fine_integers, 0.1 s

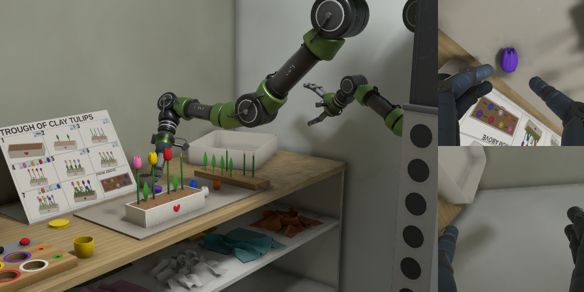R 572 -253 242, 99 -7 -12, 12 0 99, 126, tips 0 -75 146, 12 74 147, -12 74 147. L 649 424 72, 14 20 -97, -81 59 0, 43, tips 0 31 145, 12 -29 147, -12 -30 147. Base. Camera -872 1472 611, 73 -64 -23, -66 -75 0
57170,-25342,24238,13285,12452,10977,12610,0,-7490,14557,1151,7370,14671,-1151,7370,14671,64871,42354,7172,-13181,26018,1638,4337,0,3082,14548,1151,-2937,14669,-1152,-2993,14686,0,0,0

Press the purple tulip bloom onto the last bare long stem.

57169,-25350,24243,13294,12448,10987,12610,0,-7483,14560,1151,7360,14675,-1152,7360,14675,64812,42261,5145,-13189,26014,1630,4348,0,3106,14575,1152,-2916,14669,-1151,-2999,14699,-10,18,0
